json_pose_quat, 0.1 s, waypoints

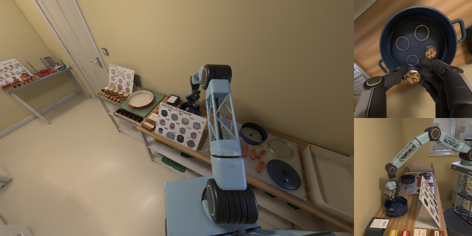R 902 -99 123, 2 -6 -100, 93 37 -1, 31, tips 0 -28 176, 30 25 177, 0 26 178, -30 26 179. Base. Camera 19 193 933, 66 -9 -74, -13 -99 0
{"arm": {"position": [0.902, -0.099, 0.123], "rotation": [0.025, 0.561, 0.827, -0.021], "gripper": 0.031, "thumb": [0.000, -0.028, 0.176], "index": [0.030, 0.025, 0.177], "middle": [0.000, 0.026, 0.178], "ring": [-0.030, 0.026, 0.179]}, "base": [0.000, 0.000, 0.000]}

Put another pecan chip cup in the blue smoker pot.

{"arm": {"position": [0.900, -0.100, 0.061], "gripper": 0.017, "thumb": [0.000, -0.022, 0.174], "middle": [0.000, 0.021, 0.176], "ring": [-0.030, 0.019, 0.177]}, "base": [0.001, 0.000, 0.000]}
